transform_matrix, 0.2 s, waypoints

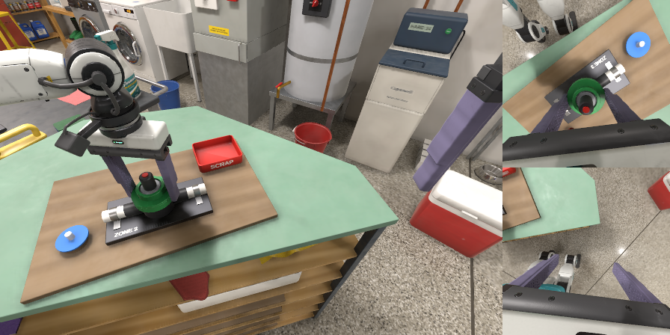R 356 -259 250, 0 0 -100, 0 -100 0, 128. L 451 234 73, 0 0 -100, 4 100 0, 83. Base. Camera 152 6 456, 71 5 -70, 7 -100 0
right matrix: 1.000 -0.001 0.000 0.356 -0.001 -1.000 0.000 -0.259 0.000 0.000 -1.000 0.250; gripper: 0.128
left matrix: -0.999 0.041 -0.001 0.451 0.041 0.999 -0.003 0.234 0.001 -0.003 -1.000 0.073; gripper: 0.083
base: 0.000 0.000 0.000

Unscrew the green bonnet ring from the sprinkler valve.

right matrix: 1.000 -0.001 0.001 0.356 -0.001 -1.000 0.000 -0.259 0.001 0.000 -1.000 0.250
left matrix: -0.904 -0.427 0.001 0.451 -0.427 0.904 -0.003 0.233 0.001 -0.003 -1.000 0.074; gripper: 0.066
